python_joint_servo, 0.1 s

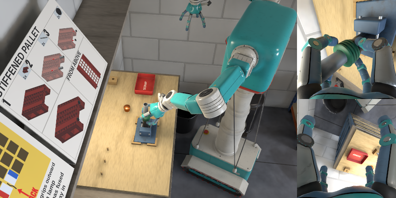R joints 94 34 -62 100 100 -101 -3, 390 -47 360, 0 0 -100, 0 100 0, 126, tips 0 -73 123, 72 0 123, 0 72 123, -72 0 123. L joints 1 102 -41 125 -160 38 -40, 370 529 143, 61 19 -77, -31 -84 -45, 44, tips 0 29 123, 29 0 123, 0 -29 123, -29 0 123. Torso joints 530. Base. Camera -129 1388 1388, 33 -58 -74, -87 -49 0
right.servo_j([1.633, 0.589, -1.082, 1.749, 1.745, -1.756, -0.050])
right.gripper.move(0.126)
right.move_thumb(0.000, -0.073, 0.123)
right.move_index(0.072, 0.000, 0.123)
right.move_middle(0.000, 0.072, 0.123)
right.move_ring(-0.072, 0.000, 0.123)
left.servo_j([0.020, 1.784, -0.710, 2.179, -2.789, 0.666, -0.702])
left.gripper.move(0.044)
left.move_thumb(0.000, 0.029, 0.123)
left.move_index(0.029, 0.000, 0.123)
left.move_middle(0.000, -0.029, 0.123)
left.move_ring(-0.029, 0.000, 0.123)
torso.move(0.530)
base.move(0.000, 0.000, 0.000)

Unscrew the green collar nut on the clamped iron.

right.servo_j([1.633, 0.588, -1.082, 1.747, 1.745, -1.756, -0.052])
left.servo_j([0.100, 1.637, -0.675, 2.215, -2.702, 1.051, -0.590])
left.gripper.move(0.026)
left.move_thumb(0.000, 0.017, 0.119)
left.move_index(0.014, 0.000, 0.118)
left.move_middle(0.000, -0.013, 0.117)
left.move_ring(-0.013, 0.000, 0.117)
